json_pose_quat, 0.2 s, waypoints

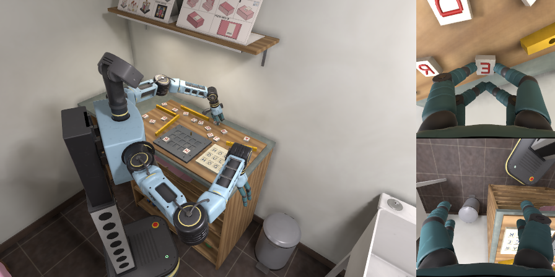R 392 -344 163, 0 0 -100, -50 86 0, 112, tips 19 -66 131, 19 66 131, -19 66 131, -19 -66 131. L 673 281 36, 29 -1 -96, 5 100 0, 23, tips 18 19 129, 19 -20 131, -19 -4 127, -19 6 127. Base. Camera -15 -844 967, 37 68 -64, 90 -44 5
{"right": {"position": [0.392, -0.344, 0.163], "rotation": [0.002, 0.260, -0.966, -0.001], "gripper": 0.112, "thumb": [0.019, -0.066, 0.131], "index": [0.019, 0.066, 0.131], "middle": [-0.019, 0.066, 0.131], "ring": [-0.019, -0.066, 0.131]}, "left": {"position": [0.673, 0.281, 0.036], "rotation": [0.147, 0.027, 0.989, -0.003], "gripper": 0.023, "thumb": [0.018, 0.019, 0.129], "index": [0.019, -0.020, 0.131], "middle": [-0.019, -0.004, 0.127], "ring": [-0.019, 0.006, 0.127]}, "base": [0.000, 0.000, 0.000]}

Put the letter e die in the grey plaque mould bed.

{"right": {"position": [0.392, -0.343, 0.163]}, "left": {"position": [0.662, 0.279, 0.059], "rotation": [0.150, 0.070, 0.986, -0.009], "gripper": 0.008, "thumb": [0.018, -0.006, 0.117], "index": [0.019, 0.021, 0.106], "middle": [-0.019, 0.024, 0.106], "ring": [-0.019, -0.022, 0.107]}}
